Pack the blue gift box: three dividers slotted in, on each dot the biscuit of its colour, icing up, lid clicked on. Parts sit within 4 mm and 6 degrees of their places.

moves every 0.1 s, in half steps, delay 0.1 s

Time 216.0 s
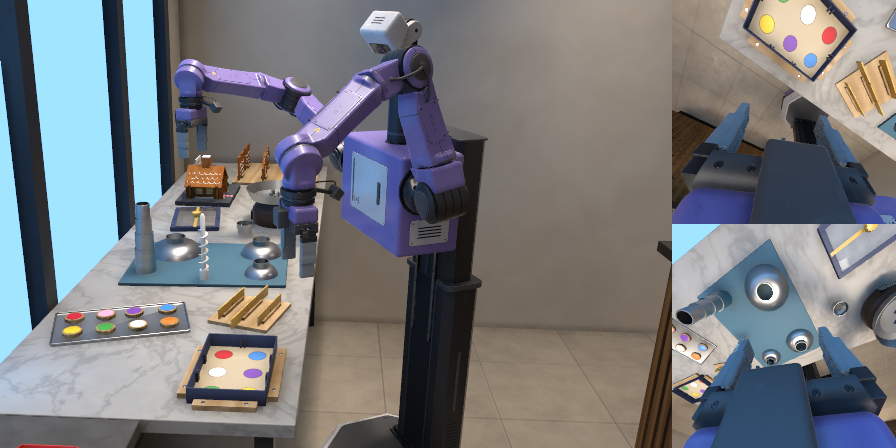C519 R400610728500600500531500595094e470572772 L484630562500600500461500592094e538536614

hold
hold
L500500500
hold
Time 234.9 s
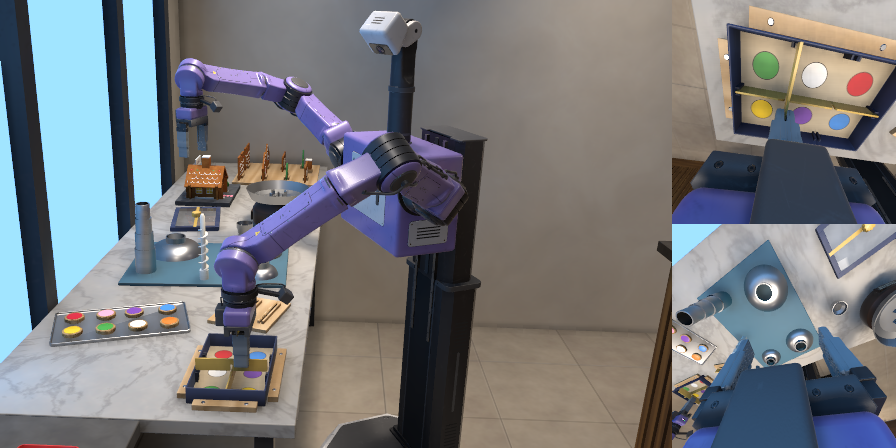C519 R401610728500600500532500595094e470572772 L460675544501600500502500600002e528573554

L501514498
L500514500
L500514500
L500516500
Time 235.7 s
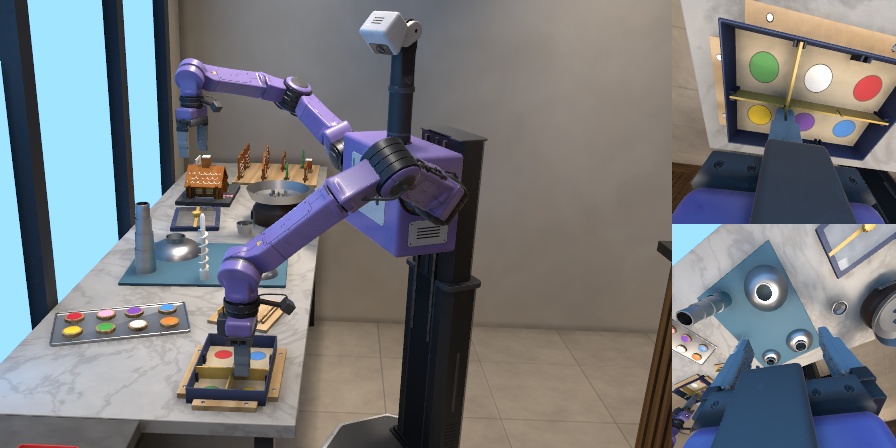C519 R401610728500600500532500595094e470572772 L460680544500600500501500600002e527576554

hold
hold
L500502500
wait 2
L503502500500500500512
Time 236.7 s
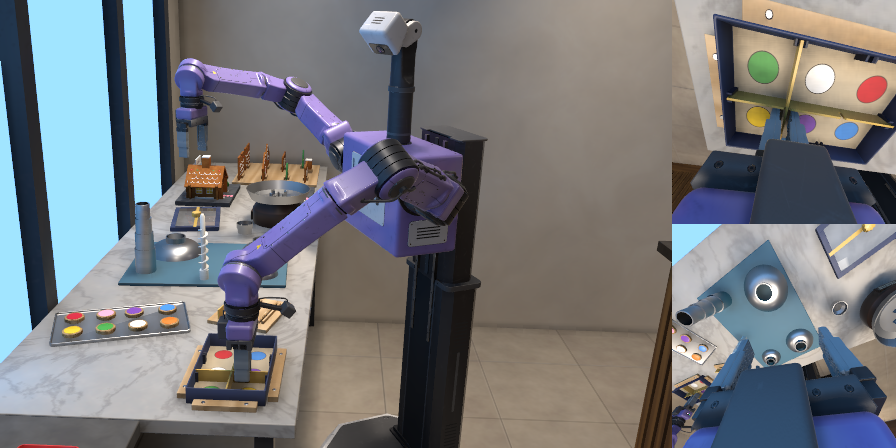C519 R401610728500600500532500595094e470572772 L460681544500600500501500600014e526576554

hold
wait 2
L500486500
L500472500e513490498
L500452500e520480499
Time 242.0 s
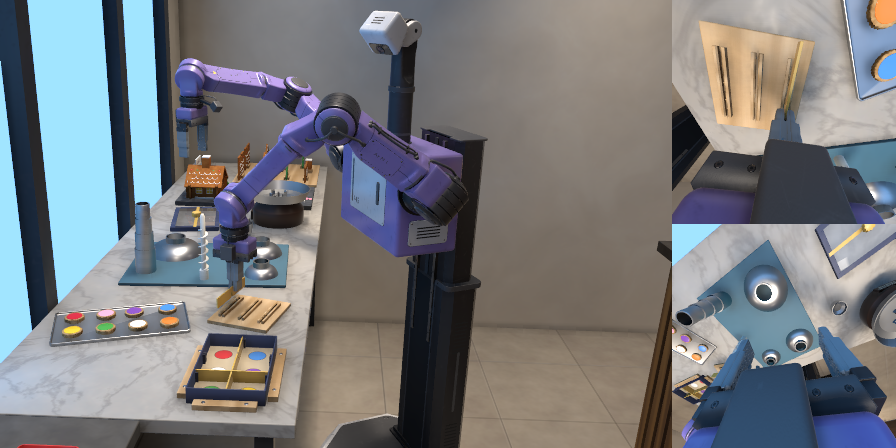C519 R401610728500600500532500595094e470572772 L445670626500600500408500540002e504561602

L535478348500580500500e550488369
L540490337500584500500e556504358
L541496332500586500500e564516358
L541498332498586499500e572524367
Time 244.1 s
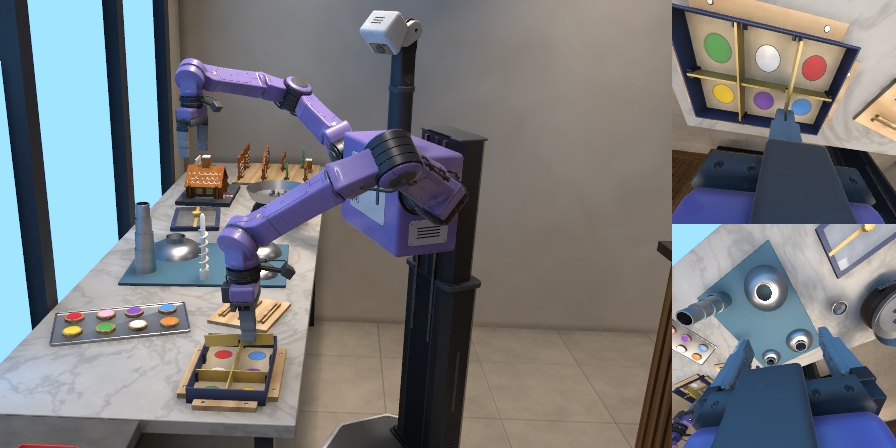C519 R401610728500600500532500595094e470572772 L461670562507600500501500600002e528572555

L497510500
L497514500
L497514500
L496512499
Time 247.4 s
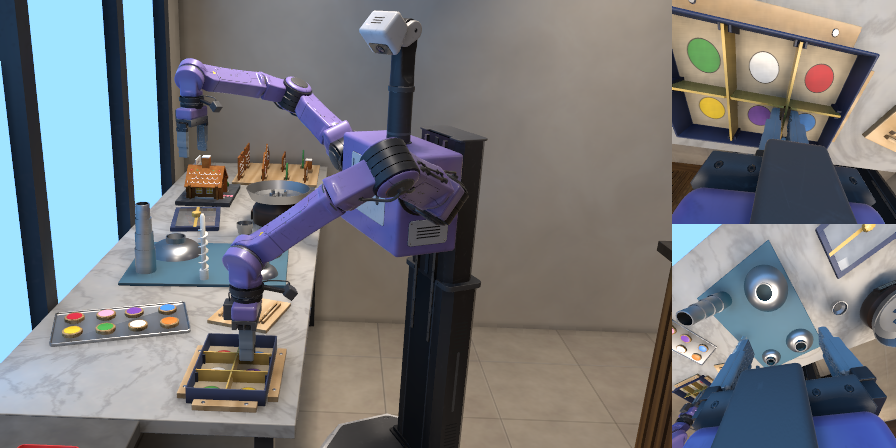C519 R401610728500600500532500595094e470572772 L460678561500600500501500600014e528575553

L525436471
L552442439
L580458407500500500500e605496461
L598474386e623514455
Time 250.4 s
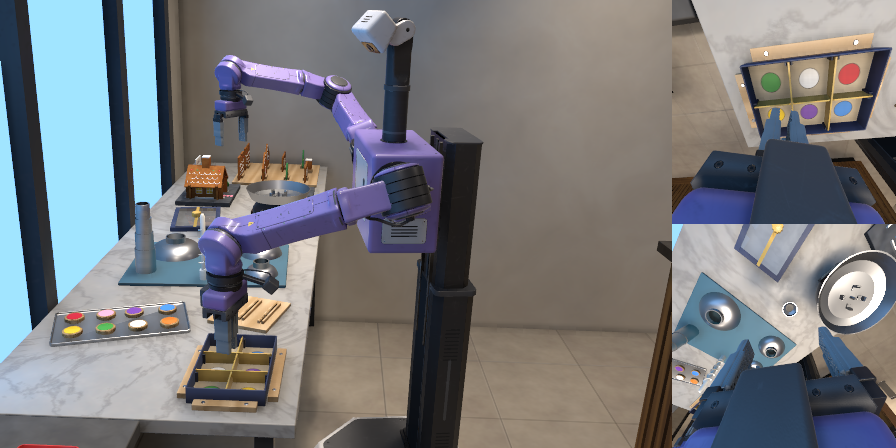C519 R427610777500600500563500578094e511572796 L445664546500600500536500593014e520583544

R502500501 L499500502 B502500412
B502499412
B502499412
B502499413
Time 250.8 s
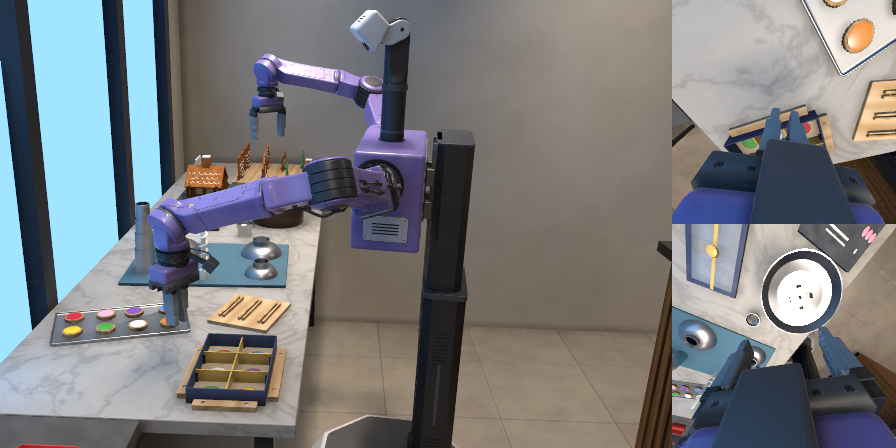C519 R455610805500600500580500560094e541572802 L416664576501600500558500581014e488583556

B502499416
B502499420
B501499426
B501499432
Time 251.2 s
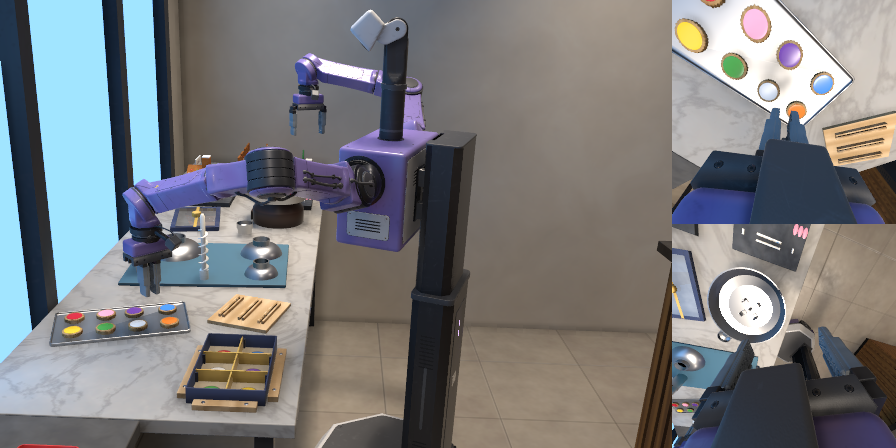C519 R487610823500600500592500540094e569572801 L396664610501600500575500566014e462583573

L502500498 B501499438
R500498498 B501499445
B501499454
L499500498 B500499464
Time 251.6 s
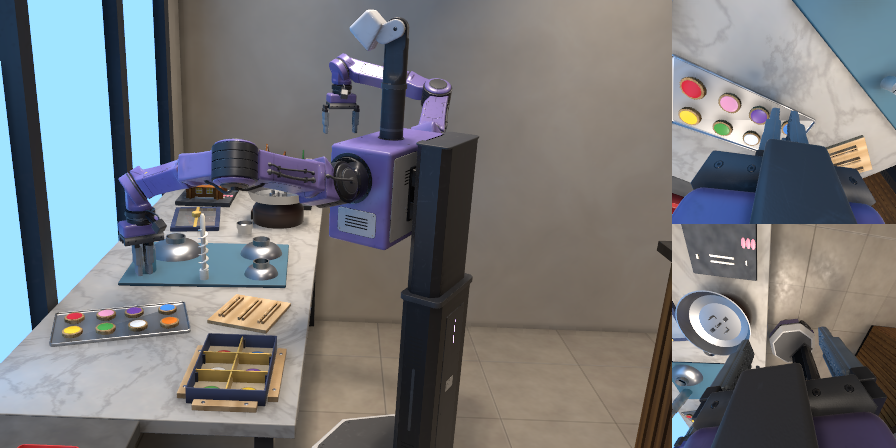C519 R512610832500600500597500525094e588572797 L387664637500600500585500552014e447583588

R497498499 B500499473
L501500496 B500499484
R495498498 L501500496500498500500
R496500500
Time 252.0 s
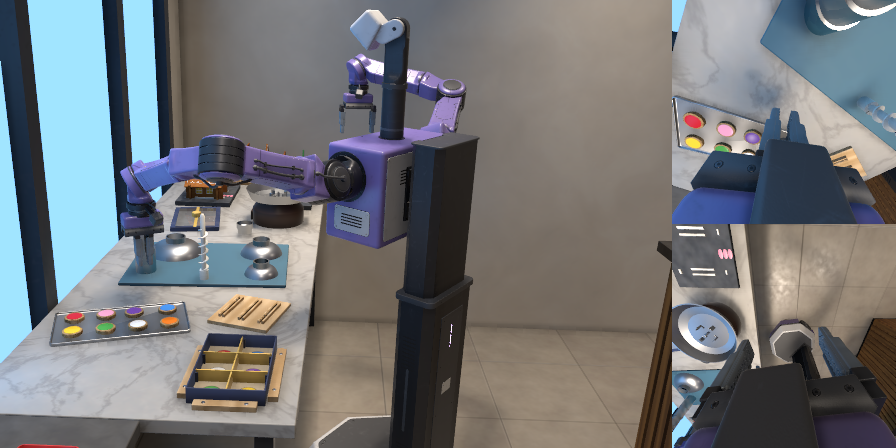C519 R522610834500600500598500518094e594572795 L384664647500600500589500546014e443583593

hold
hold
hold
hold
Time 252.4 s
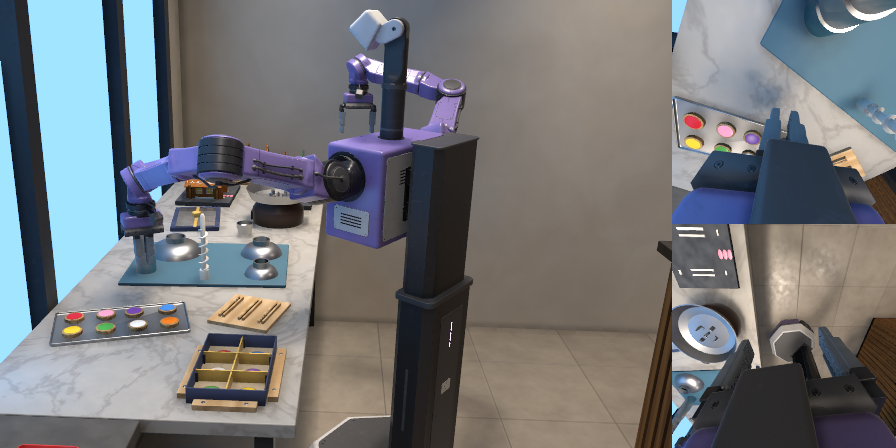C519 R521610834500600501598500518094e594572795 L384664647501600500588500547014e443583593

hold
hold
L481506473500496500539 B500500500
L462512444500490500500
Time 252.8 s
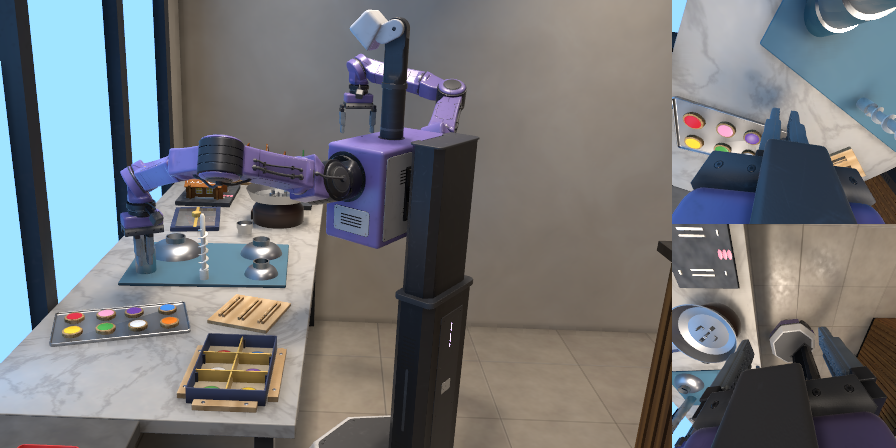C519 R522610834500600500598500518094e594572795 L384664647500600500588500547028e443583593

L436520409500482500500e503530484
L419524385500478500500e496538489
L409528370500476500500e487536500
L405530365500474500500e478528517
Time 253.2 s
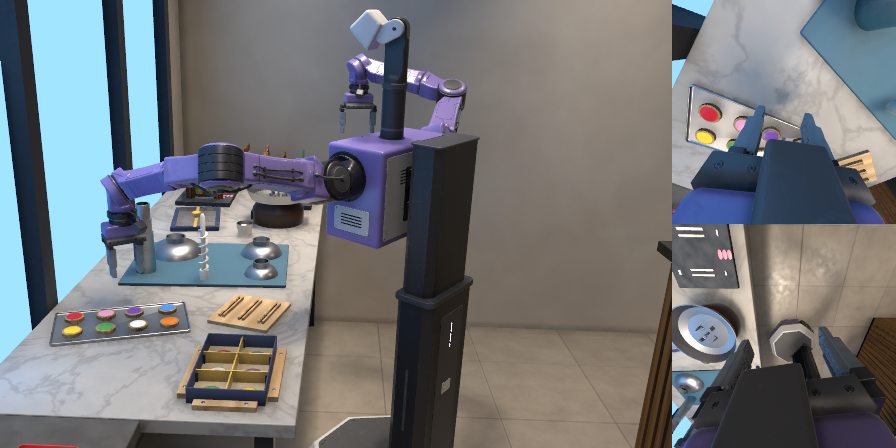C519 R522610834500600500598500518094e594572795 L372668630501600500583499557053e442588591

L406530362498474501500e469522533
L409530370499476503500
L428540397499482503500
L448550430499488503500
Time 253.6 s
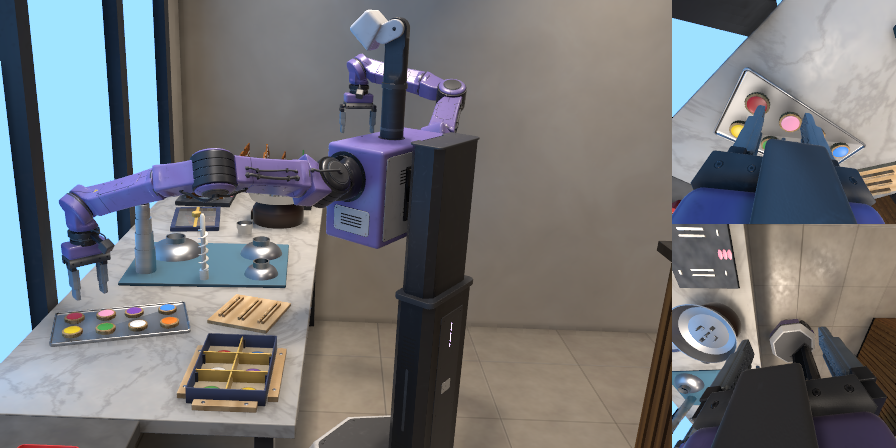C519 R522610834500600500598500518094e594572795 L358673609501600501574499567053e437592598

L472542466
L486524486499496503500
hold
hold
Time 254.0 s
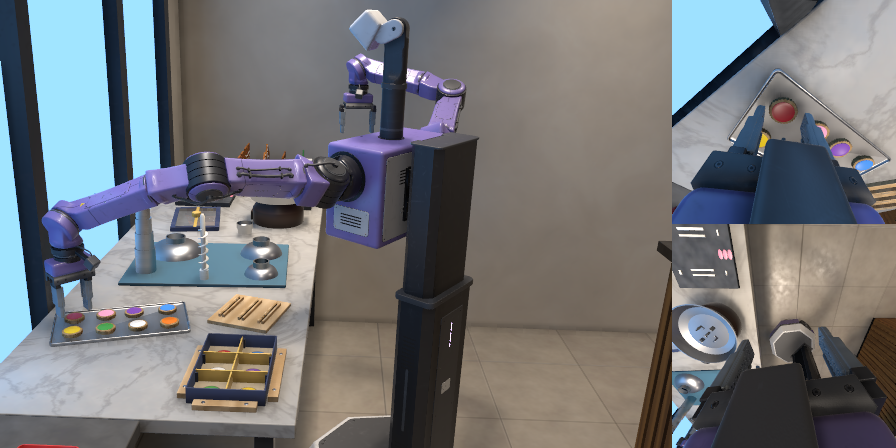C519 R521610834500600500598500518094e594572795 L355678605501600500572499570053e433595602

L500500500
hold
hold
L500512500
L500522500
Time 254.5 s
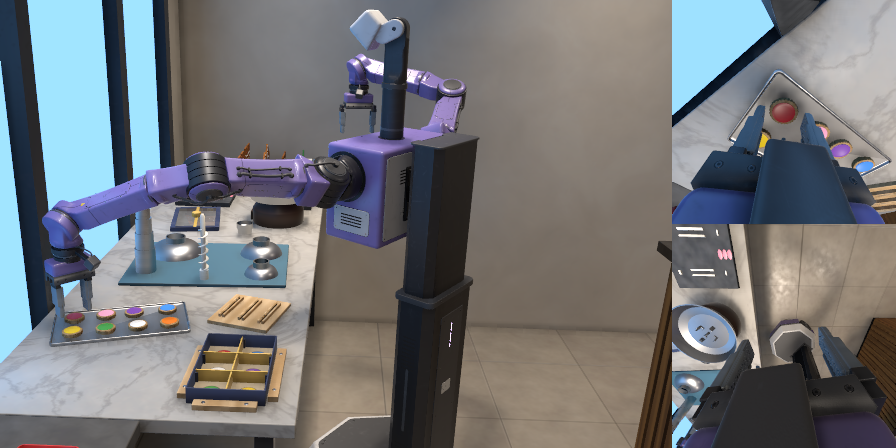C519 R521610834500600500598500518094e594572795 L355679605500600500572500570053e433595602

L498528501
L498524501
hold
hold
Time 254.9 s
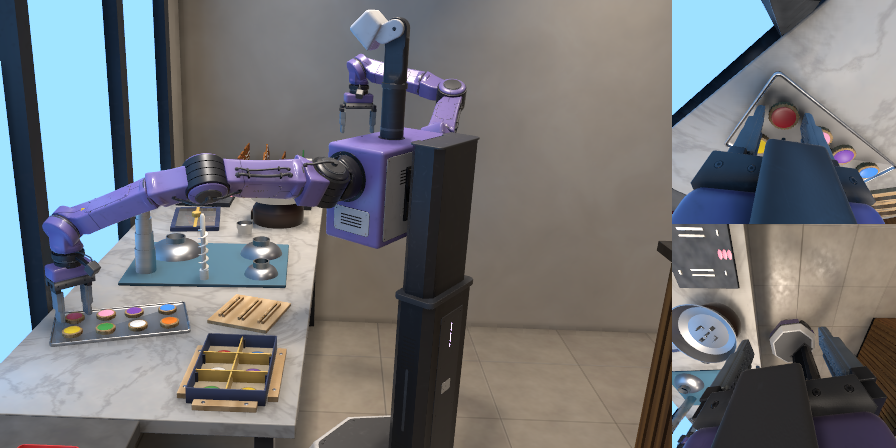C519 R521610834500600500598500518094e594572795 L354683605500600500572500570053e432597604

hold
L500500500500500500487
hold
hold
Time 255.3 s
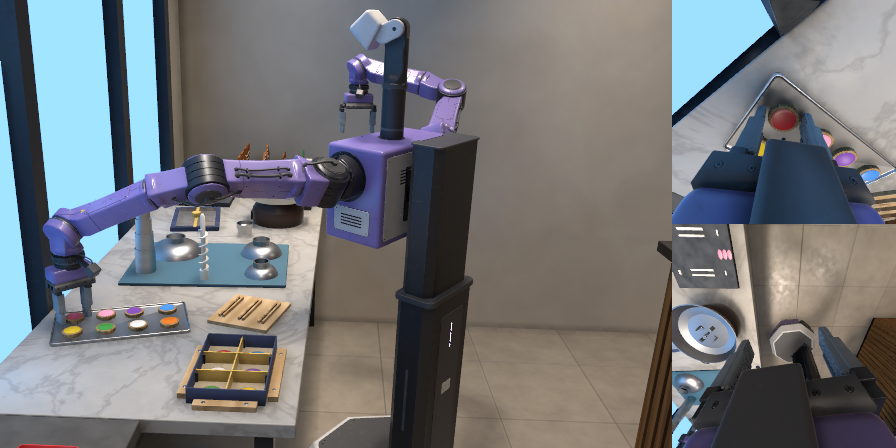C519 R522610834500600500598500518094e594572795 L354683605500600500572500570042e432597604

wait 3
L500486500
L503470503
L519446516
L541434536
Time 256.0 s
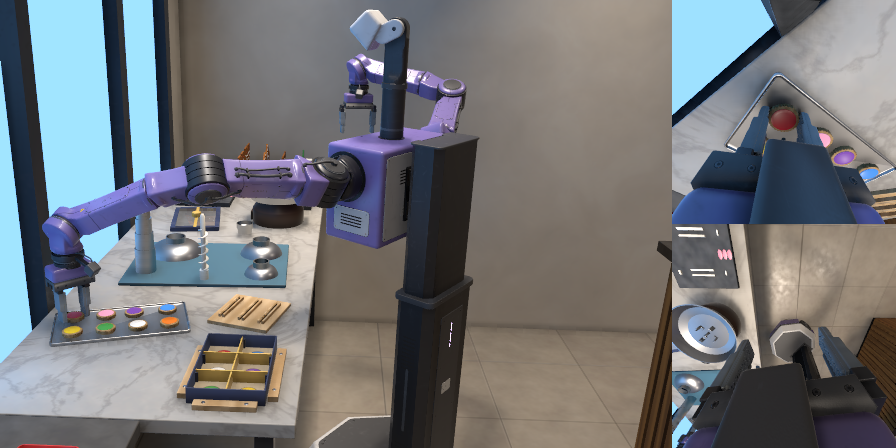C519 R521610834500600500598500518094e594572795 L354680605500600500572500570042e433595602

L567440560e558478421
L587458579e559484425
L596474573500502500500e553458448
L593480551e542394497
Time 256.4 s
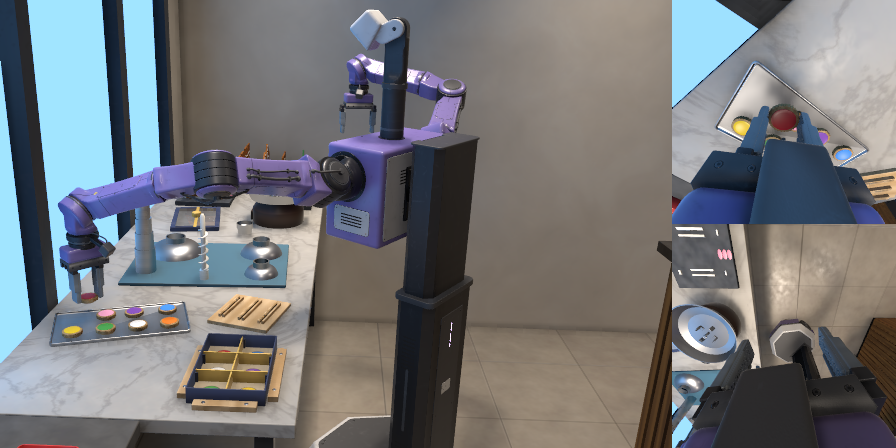C519 R522610834500600500598500518094e594572795 L363672612500600500571500570042e440592592

L594480523e537352535
L603474496501500497500e542326574
L612466475501498497500e553328598
L604462465e554354599
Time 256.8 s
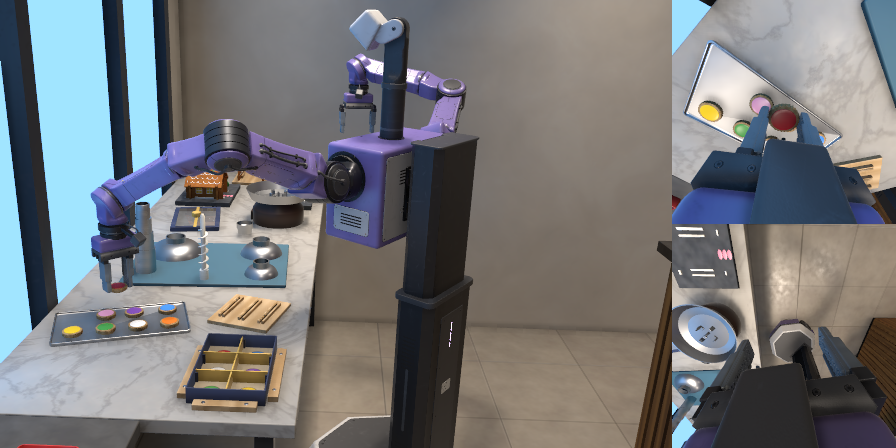C519 R522610834500600500598500518094e594572795 L380668619500600500573500568042e449565599

L585466464e548394584
L555478475500498500500e531438555
Le515470529
L509496495
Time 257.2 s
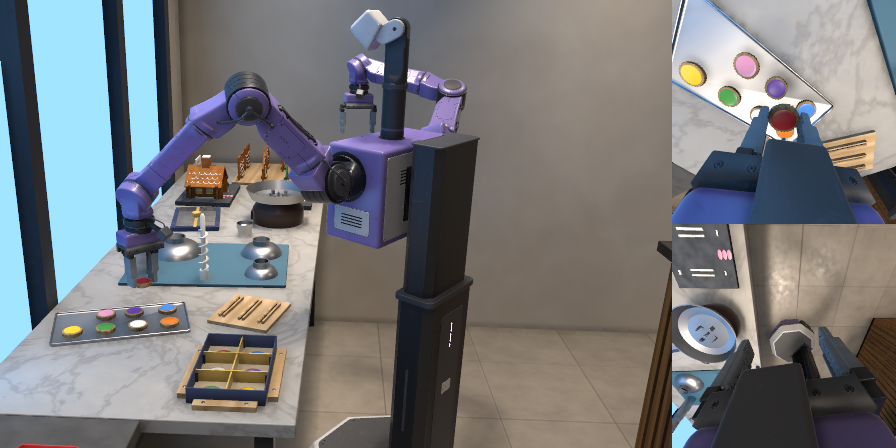C519 R522610834500600500598500518094e594572795 L393663614500600500572500569042e455552608

hold
hold
hold
hold
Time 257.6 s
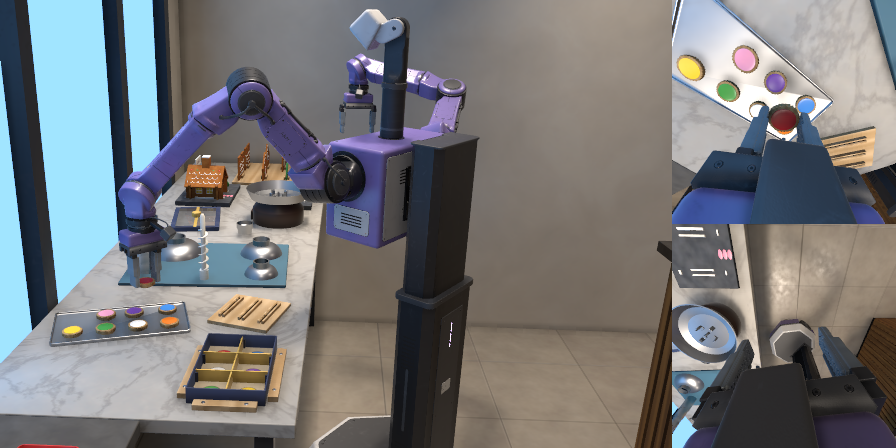C519 R521610834500600500598500518094e594571795 L394663614500600500572500570042e456551610

hold
B500500508
B500500524
R497500499 L501500497 B500500544
L501502496 B500500558
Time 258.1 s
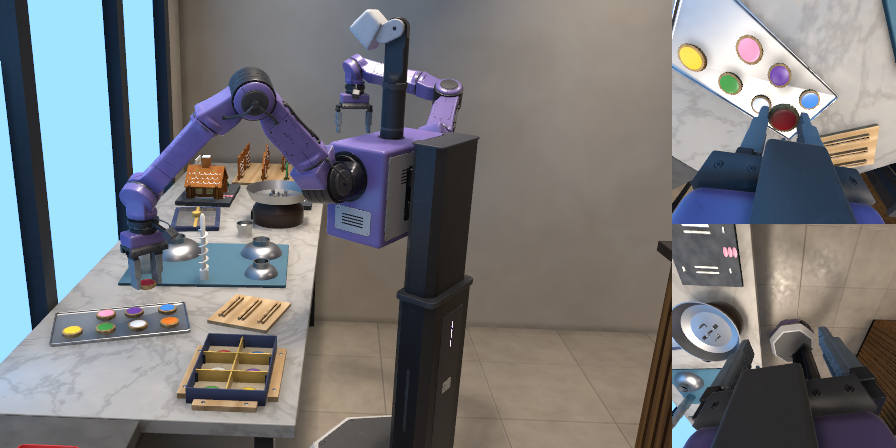C519 R513610833500600500597500524094e587572797 L398663605500600500568500573042e459551605

R494498495 L500502494 B500500561
B500500554
B500500538
B500500518
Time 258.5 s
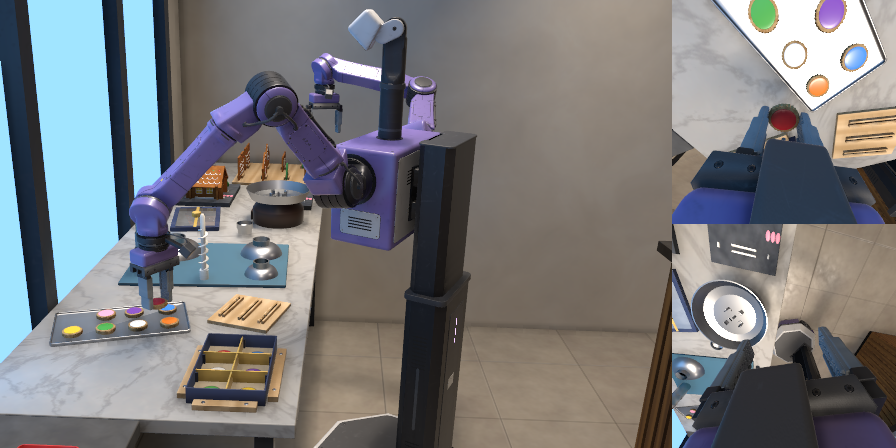C519 R490610825500600501593500537094e571571801 L409663584500600501557500582042e469551594

R505502505 L501498504
L499498506
L499500504
hold
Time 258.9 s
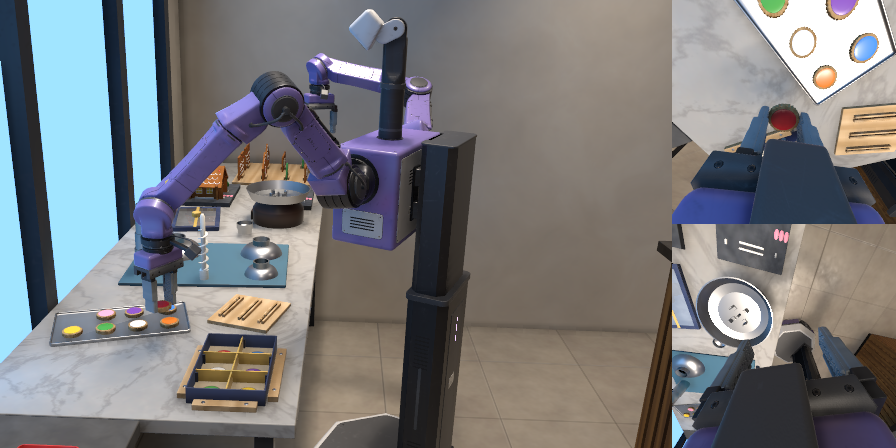C519 R488610825500600500592500538094e567571802 L411663582500600500556500583042e472551592

hold
R502498500
hold
hold
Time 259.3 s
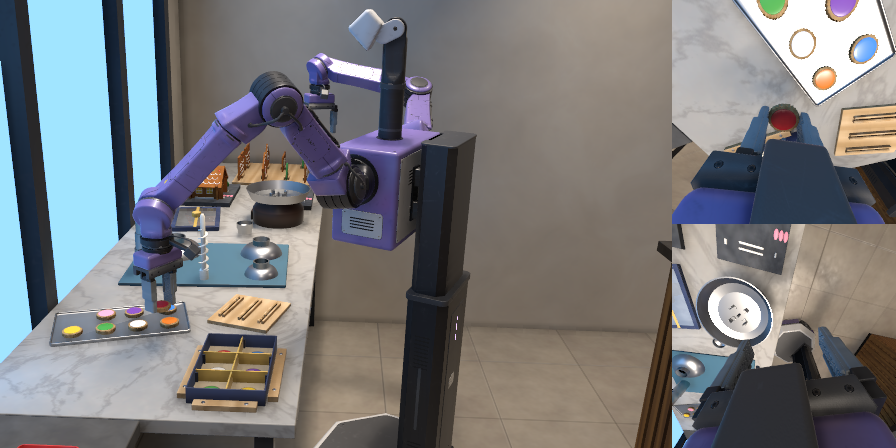C519 R488610825500600500592500538094e568571802 L411663582500600500556500583042e471551592

R500500500
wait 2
E508499
E532498
E565495
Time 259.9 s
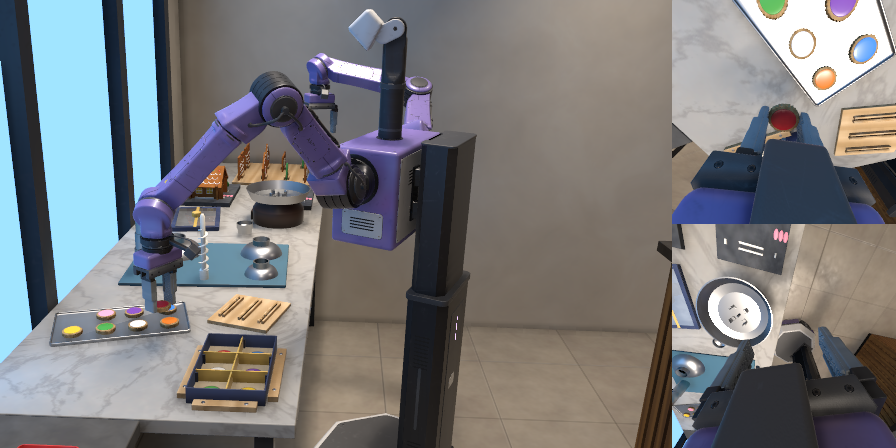C519 R488610825500600500592500538094e567571802 L411663582500600500556500583042e471551592

E600493
E622491
E628490
E614491
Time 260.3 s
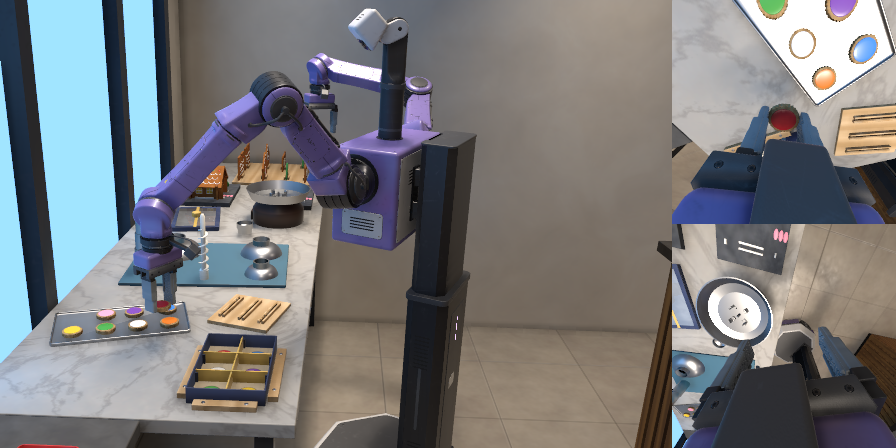C519 R488610825500600500592500538094e567571802 L411663582500600500556500583042e471551592

E583494
hold
hold
hold
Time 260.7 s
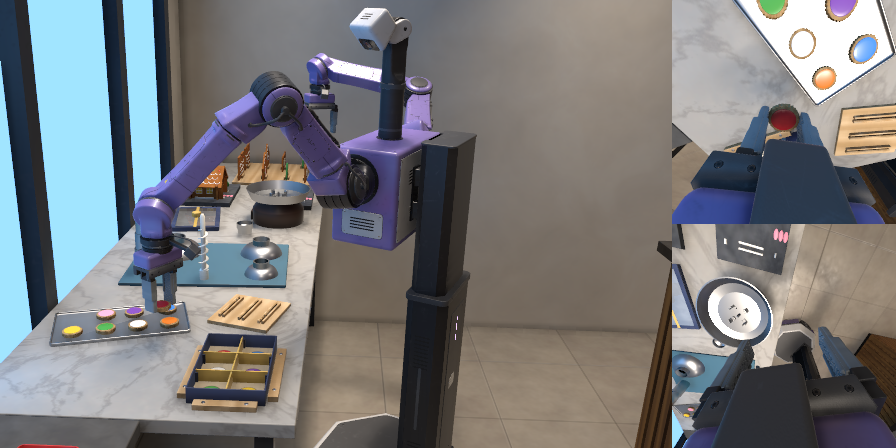C519 R488610825500600500592500538094e567571802 L411663582500600500556500583042e471551592

hold
hold
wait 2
L526506491500488500500e506490512
L556514483500474500500e511480522
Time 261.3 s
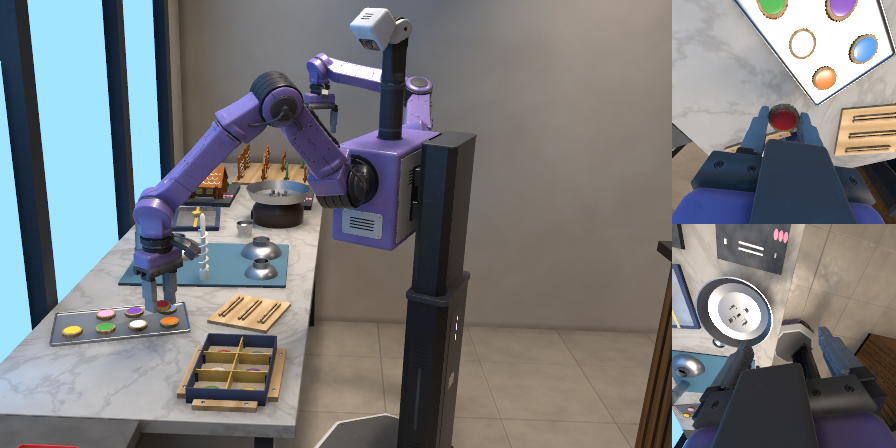C519 R488610825500600500592500538094e567571802 L411663582500600500555500584042e472551592

L595522469500456500500e518470534
L620528461500444500500e521468536
L634532454500438500500e520472534
L637532454500436500500e517478524
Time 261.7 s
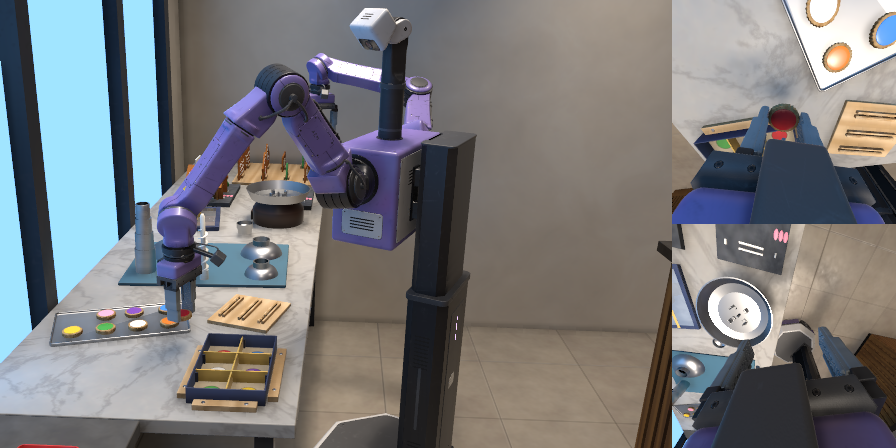C519 R488610825500600500592500538094e567572802 L428667577500600501530500595042e475546597

L618528460498446499500e511486515
L591520471498458499500e507492507
L554512482498474499500e502498504
hold
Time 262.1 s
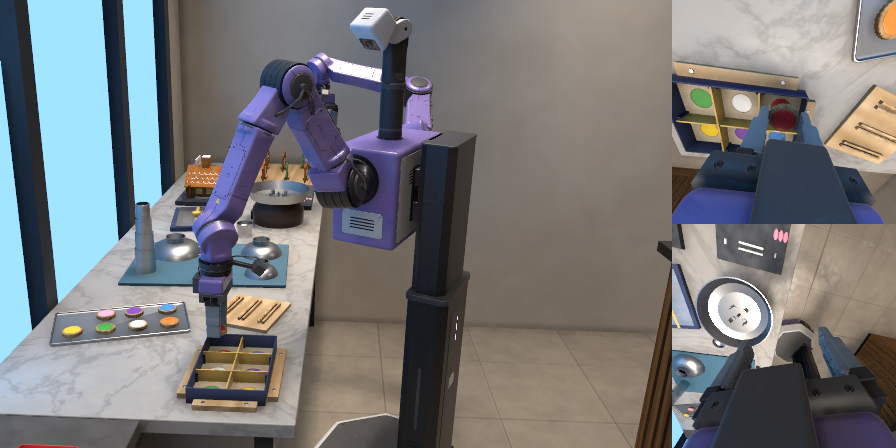C519 R488610825500600500592500538094e567571802 L444671571499600500505500600042e477544599

L507502497
hold
hold
hold
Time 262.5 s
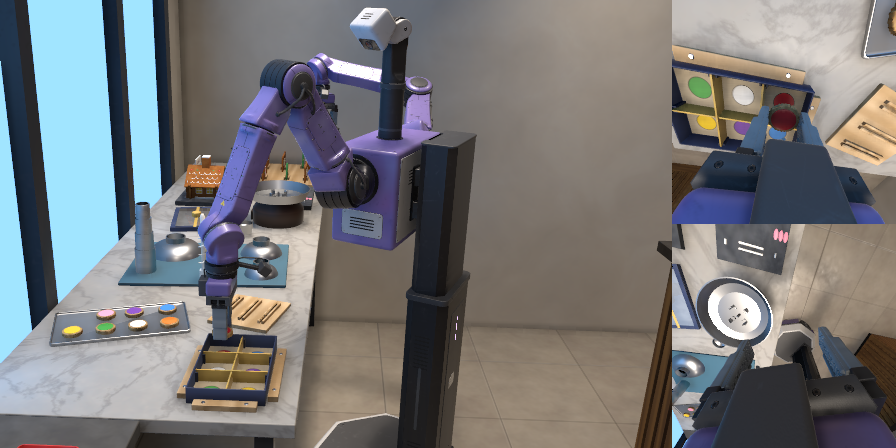C519 R488610825500600500592500538094e568571802 L446672571500600500501500600042e477544599

hold
L500516500e485510497
L502532501e471520492
L502546501e461528490
L500548500e460528487
